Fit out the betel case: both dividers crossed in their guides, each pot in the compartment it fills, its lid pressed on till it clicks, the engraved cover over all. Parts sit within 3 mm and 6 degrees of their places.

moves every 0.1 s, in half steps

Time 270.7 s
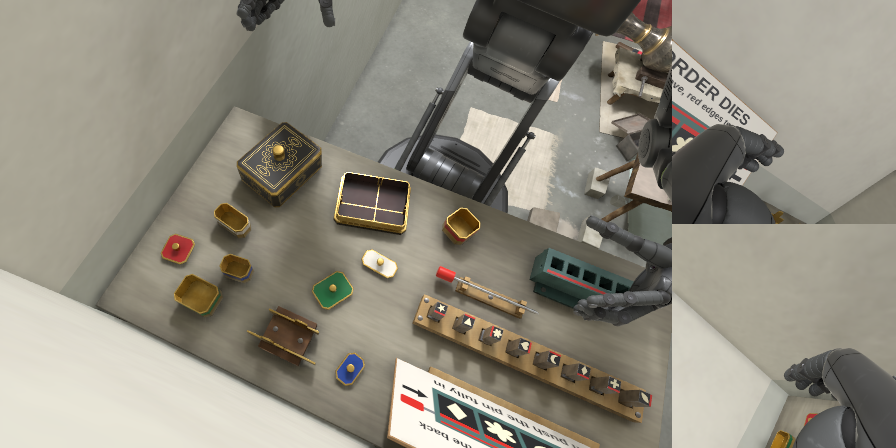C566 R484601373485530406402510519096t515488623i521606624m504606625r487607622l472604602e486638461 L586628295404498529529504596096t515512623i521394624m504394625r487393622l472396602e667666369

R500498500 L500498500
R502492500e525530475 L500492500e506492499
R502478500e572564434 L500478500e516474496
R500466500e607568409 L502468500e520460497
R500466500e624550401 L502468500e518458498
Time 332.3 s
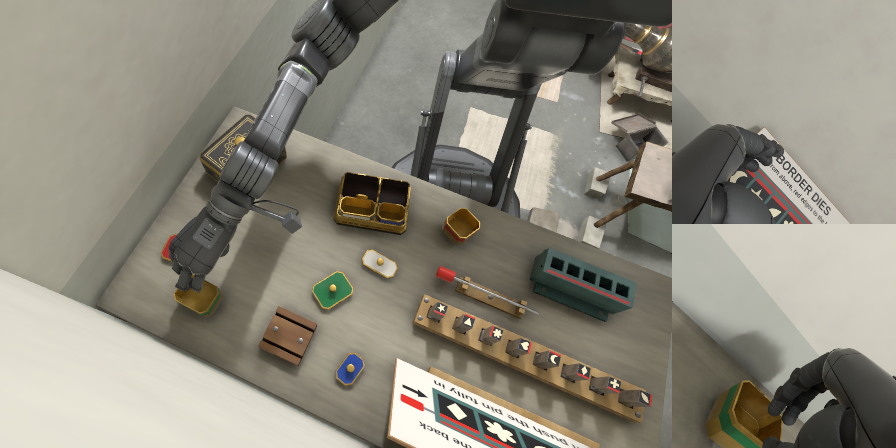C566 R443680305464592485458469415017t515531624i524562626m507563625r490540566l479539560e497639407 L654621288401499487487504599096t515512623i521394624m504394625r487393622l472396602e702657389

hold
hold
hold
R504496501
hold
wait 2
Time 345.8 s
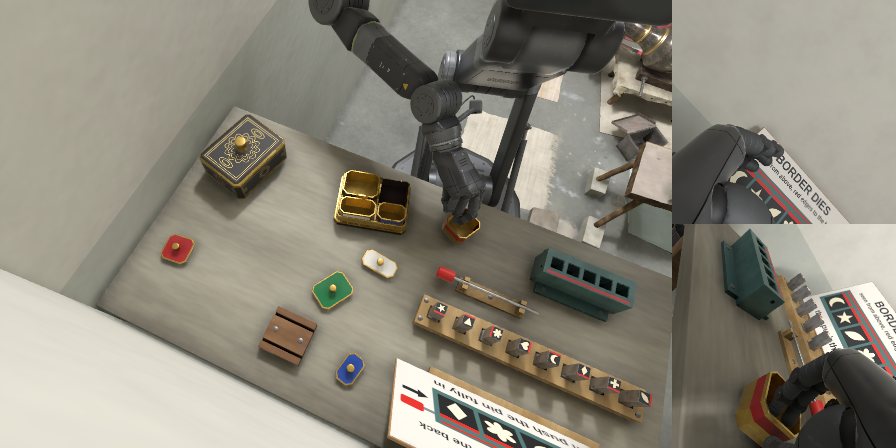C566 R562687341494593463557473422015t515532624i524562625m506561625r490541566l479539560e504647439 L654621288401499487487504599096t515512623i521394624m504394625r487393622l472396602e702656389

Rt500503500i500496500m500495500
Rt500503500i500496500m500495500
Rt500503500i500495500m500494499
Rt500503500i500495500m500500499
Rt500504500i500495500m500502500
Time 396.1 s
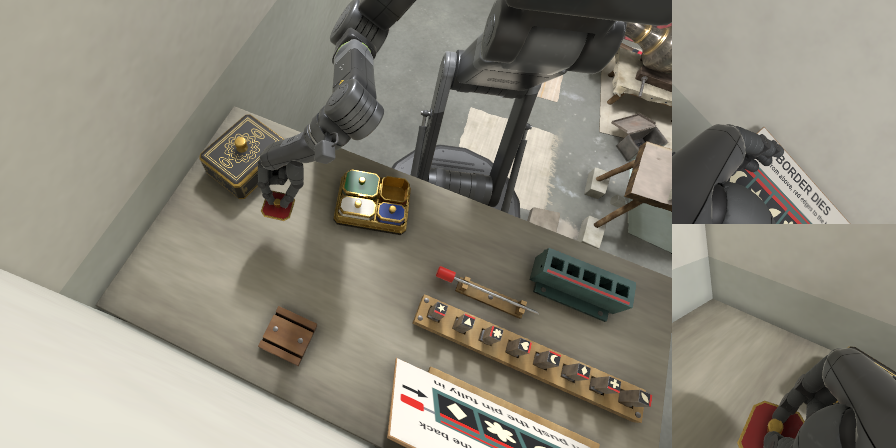C566 R476671339487589456403499526002t516535624i516558625m506545563r490543557l478542551e515656428 L654621288401499487487504599096t515512623i521394624m504394625r487393622l472396602e702656389

R600500527502496500500e537520523
R602500527e539518521
R598500525500496500500e539518517
R598500525e540516515
R600502525500498500500e560522512
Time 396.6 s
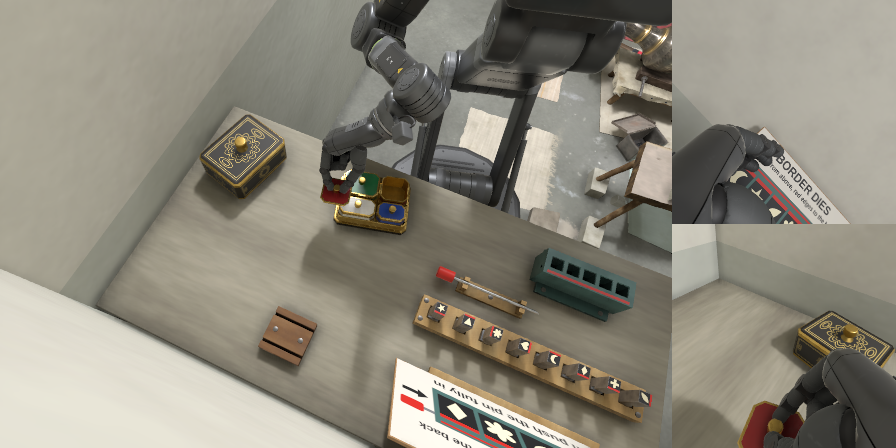C566 R506671347488589456403498523002t516535624i516558625m506545563r490543557l478542551e526661434 L654621288401498487487504599096t515512623i521394624m504394625r487393622l472396602e702656389

R600502525500498500500e589526517
R598504525500496500500e585520519
R590512525t501511497i501489496e559510522
R575522520500498500500t501510497i501490497e539504523
R544530510t501508498i501492498r500500499
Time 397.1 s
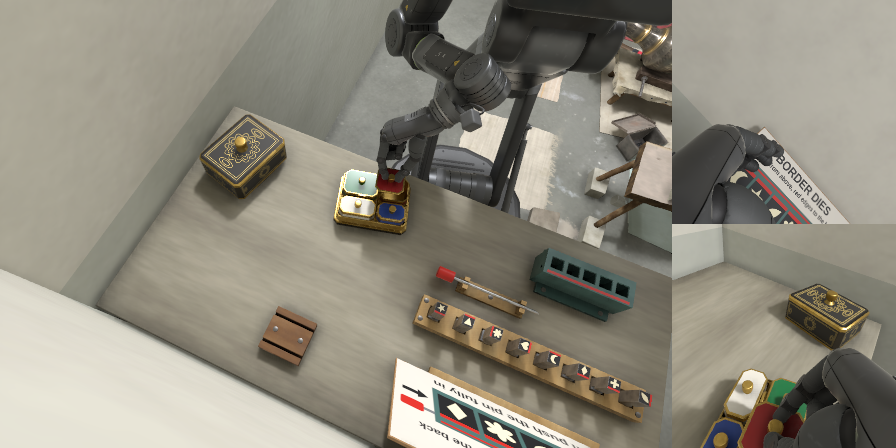C566 R532673354488589455402497521002t516535624i516558625m506545563r490543557l478542551e544665440 L654621288401498487487504599096t515512623i521394624m504394625r487393622l472396602e702656389

R517532504502498498500t501506498i501495498
R504518499i501494498m500499501r500500501
R500506500l501499501
Rm500499502
Rt501506499
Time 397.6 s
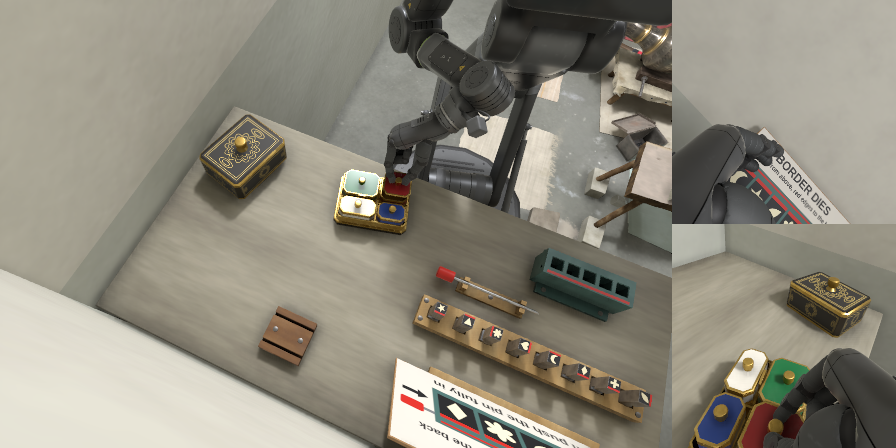C566 R534678355489589456402498520002t516535624i516559625m507544564r490543557l479541552e546665442 L654621288401498487487504599096t515512623i521394624m504394625r487393622l472396602e702656389

hold
hold
R496500499
R494500497
hold
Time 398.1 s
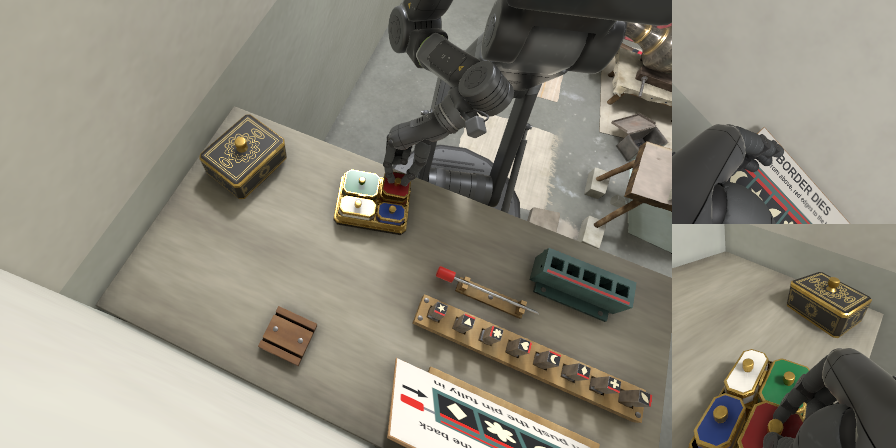C566 R534678355489589456402498520002t516535624i516559625m507544565r490543558l479541552e546665442 L654621288401498487487504599096t515512623i521394624m504394625r487393622l472396602e702656389

hold
hold
R498502500500498500500
R498506498500496500500
R496508499502494500500
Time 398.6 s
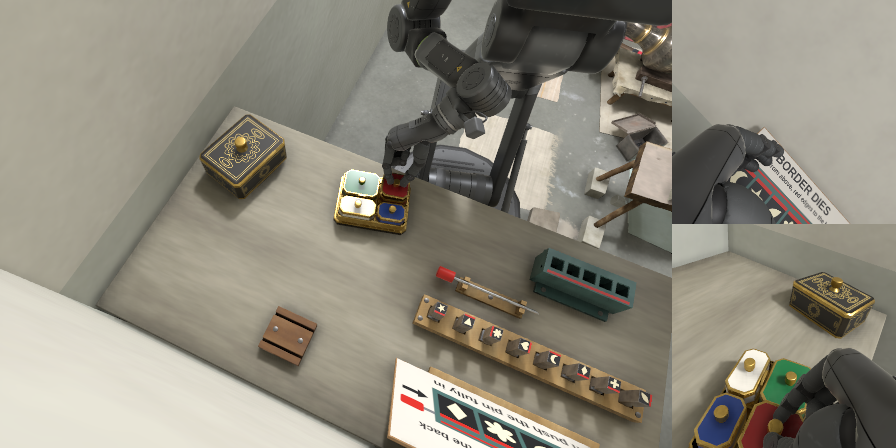C566 R533679355490589456402498519002t516535624i516559625m507544565r490543558l479541552e545665443 L654621288401498487487504599096t515512623i521394624m504394625r487393622l472396602e702656389

R498510498
R498512498
R500512498
R500510500
R500514500t501509497i501493498
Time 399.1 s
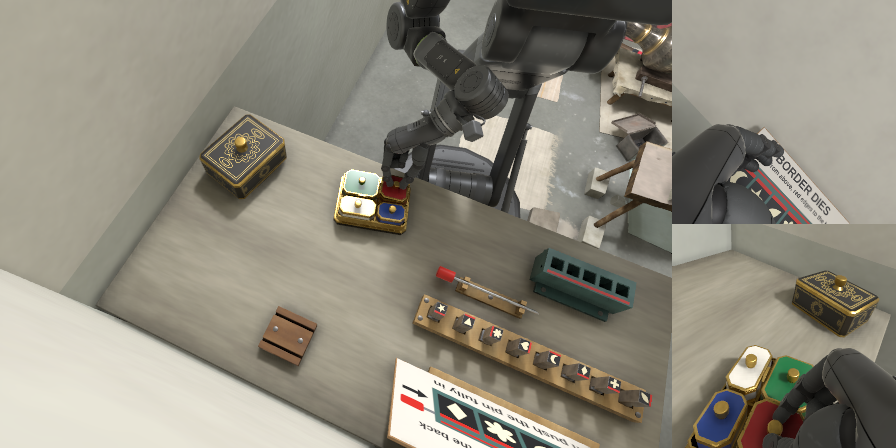C566 R533681355490589456402497517002t516534625i516558625m507544565r490543558l479541552e544664444 L654621288401498487487504599096t515512623i521394624m504394625r487393622l472396602e702656389

R498518498t501510497i501492498m500501499r500500499
R500524498t501513496i501491497l500501499
R498500498500500500500t501514495i501489496
R500500498502500498500t501515495i501489496m500500499
R497502496502500498500r500501499
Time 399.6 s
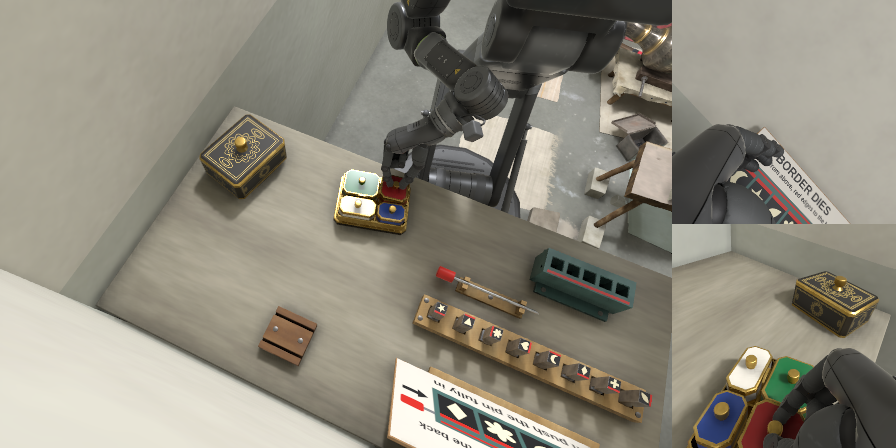C566 R533681355489589456402497517002t515534624i516557625m507545563r490543557l478542551e545664444 L654621288401498487487504599096t515512623i521394624m504394625r487393622l472396602e702656389

hold
hold
hold
R500494498i502488496
R500486498502500498500
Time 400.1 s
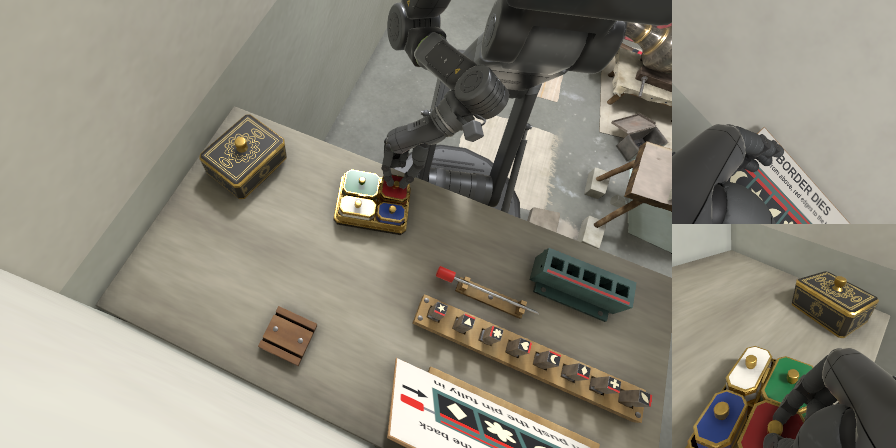C566 R533680355490589456402497517002t515534624i516558625m507545563r490543556l478542551e545664444 L654621288401498487487504599096t515512623i521394624m504394625r487393622l472396602e702656389

R500482498i502487495
R498484500t501509497i502491497
R498490500t500506498i501494498
Rm500500501r500499501l500499501
hold
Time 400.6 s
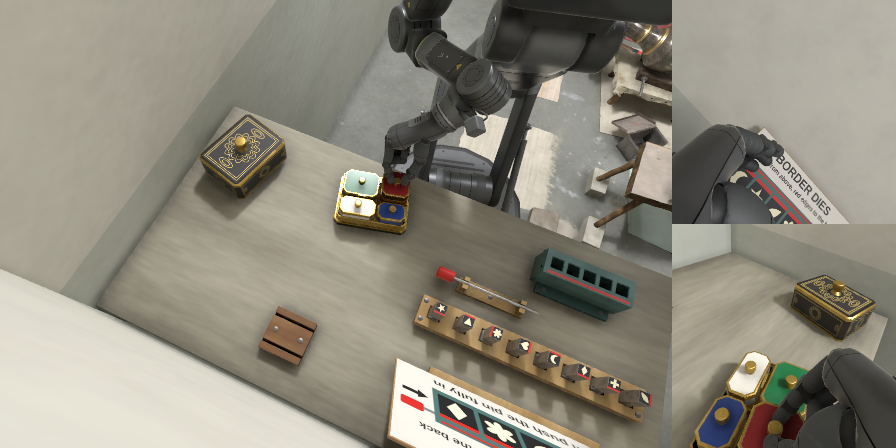C566 R533677355490589456402498517003t515534624i516558625m507545564r490543557l478542551e545665442 L654621288401498487487504599096t515512623i521394624m504394625r487393622l472396602e702656389

hold
R500502498500500498500
R500506500497502494500
R498510500497502492500
R498510500497502490500
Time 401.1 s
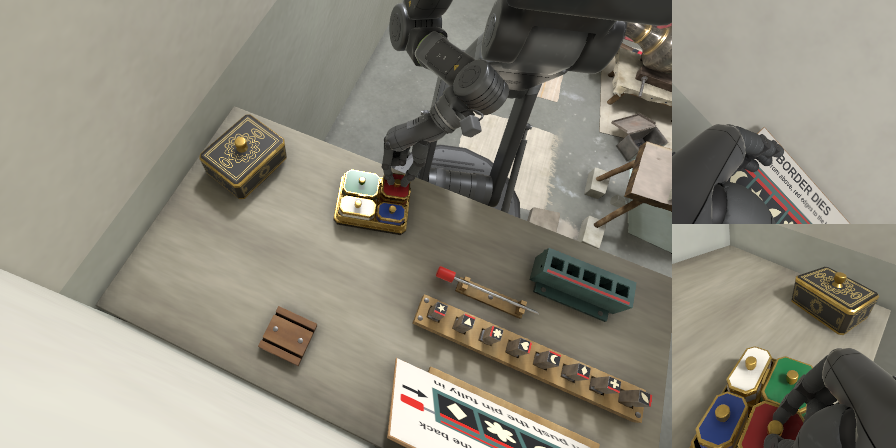C566 R533679355494589455402502518003t515534624i516558625m507545564r490542557l478541552e546665443 L654621288401498487487504599096t515512623i521394624m504394625r487393622l472396602e702656389

R498510500499502492500
R498510500
R498512500
R498510500
R498510498
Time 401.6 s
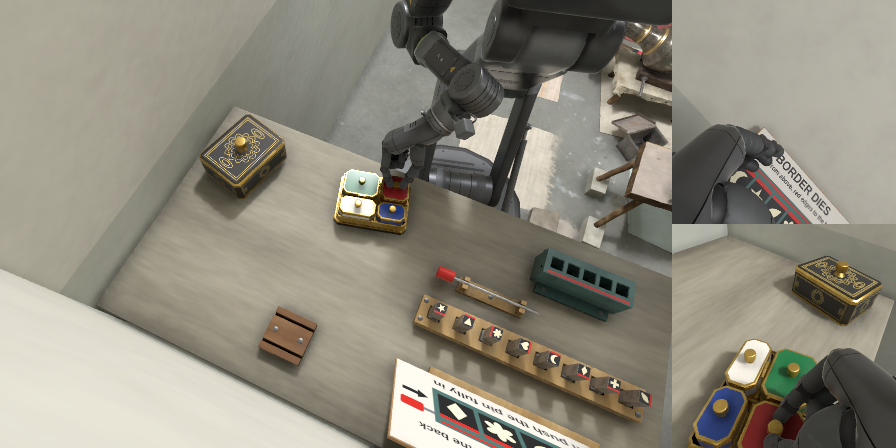C566 R533682355496589455402505519003t515534624i516558625m507545564r490542557l478541552e547664445 L654621288401498487487504599096t515512623i521394624m504394625r487393622l472396602e702656389

R500512498t501506499i501493498m500500501r500500501l501500501e494498503
R500516498t501508498i501492497e493498505
R500520498t501509498i501491497m500500499r500500499l500500499
R500524498t501511497i502490497
R497500496500500500500t501514496i502489496r499501498l500501499
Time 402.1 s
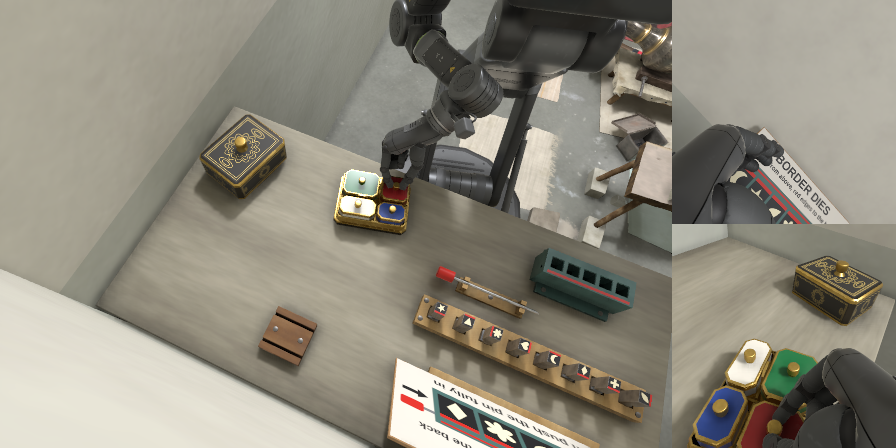C566 R533682355495588453402504519002t516534624i517557625m507545563r490542557l478541551e546664445 L654621289401498487487504599096t515512623i521394624m504394625r487393622l472396602e701656390

R498500498502500500500t501515495i502488496
R497502496i501487495
hold
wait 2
Rt502513496i502488496
R500502500502500498500t501506498i501494498
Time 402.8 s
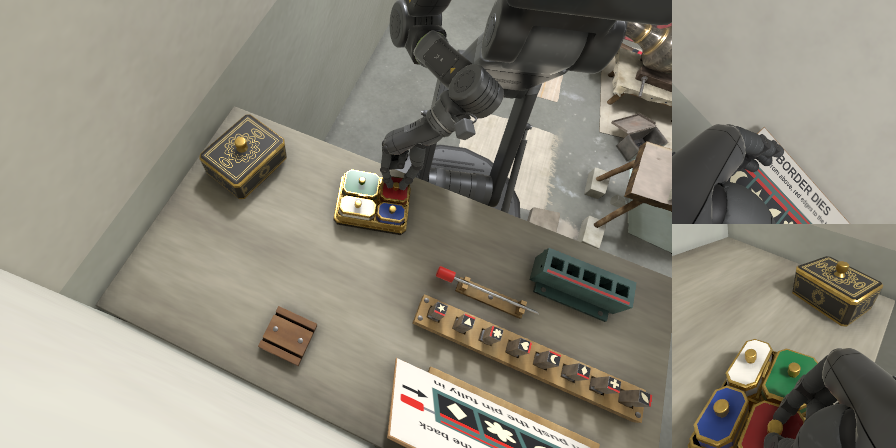C566 R533682355495589454402504519002t515535624i516558625m507545563r489543556l478542551e546664445 L654621288401498487487504599096t515512623i521394624m504394625r487393622l472396602e702656390

Rt500499500i500501500
hold
Rt500499500i500502500
Rt500498500i499502500
Rt500497500i499504500
Rt500496500i499505500
hold
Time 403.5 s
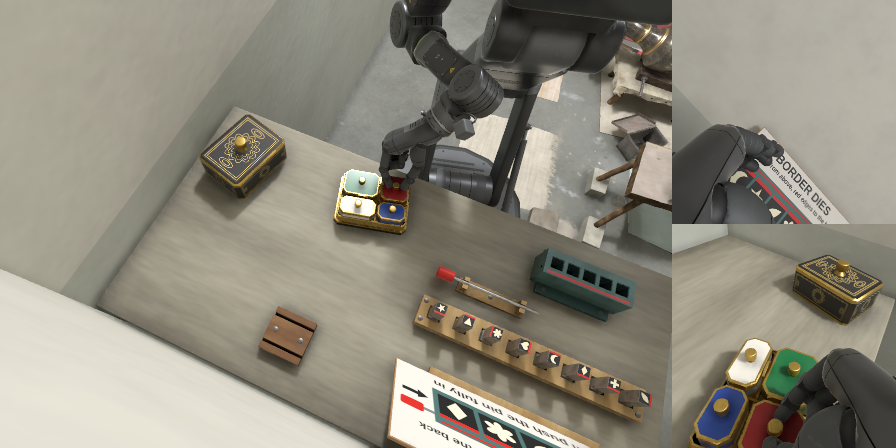C566 R533682355496589454402505519007t515531624i516560624m507545563r489543556l478542551e546664445 L654621288401498487487504599096t515512623i521394624m504394625r487393622l472396602e702656390

Ri499505501
Rt500498500
R498490500i499505501
R498474500t499500500
R498454498t500501500i500501500m500500502r500499502l500499501
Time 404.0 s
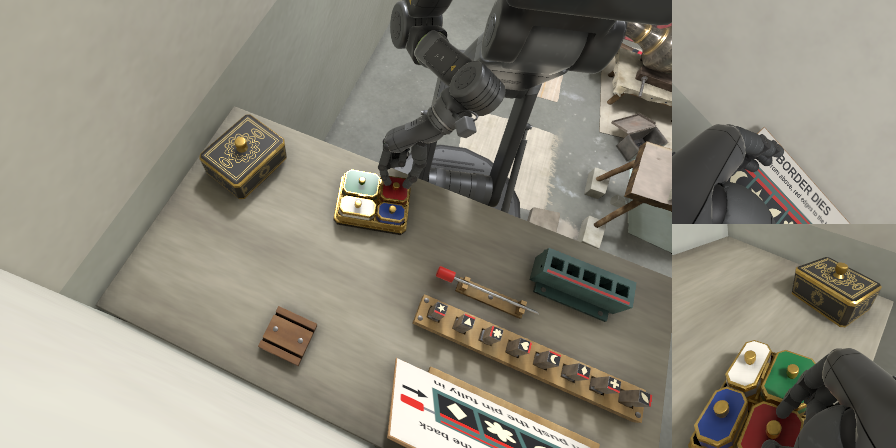C566 R533679355496589454402505519012t515528624i515566625m507545563r489543556l478542551e546664444 L654621288401498487487504599096t515512623i521394624m504394625r487393622l472396602e702656390

R498440498i500499500m500499505r500500504l501498505e496506466
R498444498m500499504r500499504l500499503e493504465
R498460498t500499500m500499507l501498504
R500476498t500499500r501497504l501498503
Rm499500505r500498505
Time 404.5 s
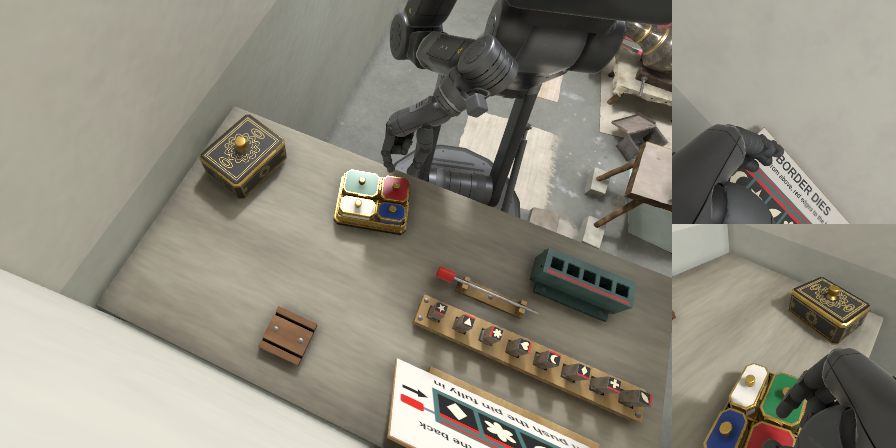C566 R533667355496589455402505519011t515529624i515565625m507543571r490541562l479539556e546666437 L654621288401498487487504599096t515512623i521394624m504394625r487393622l472396602e702656390

R498498500r500498503l500500502
Rm500500502r500500502
Rl500500501
Rt500499501i500503501m500500502r500501501
Rt500489502i500513502m499502514
Rt500475502i502524502m498512534
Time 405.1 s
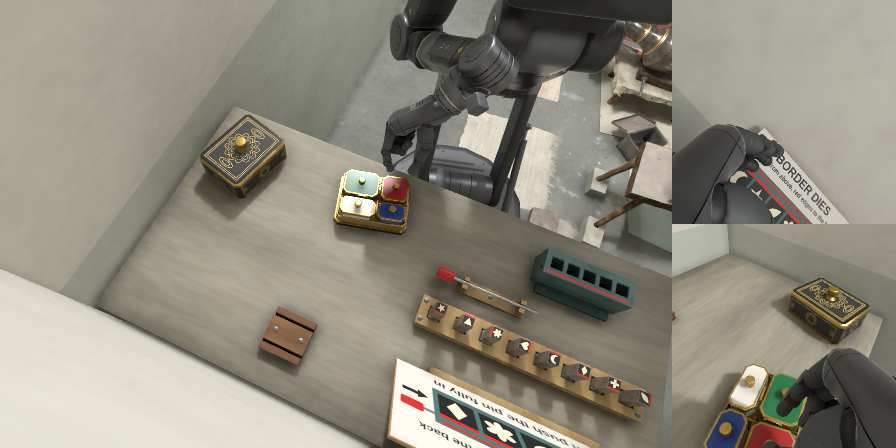C566 R533667355496589454402505519016t515526625i515570626m506543578r490540566l479538559e546666437 L654621288401498487487504599096t515512623i521394624m504394625r487393622l472396602e702656390

Rt500466499i505531499m498542546
Rt500470497i507526497m499555535l500501501
Ri506517497m502549516
Ri504508498m502526502
Rm502511500
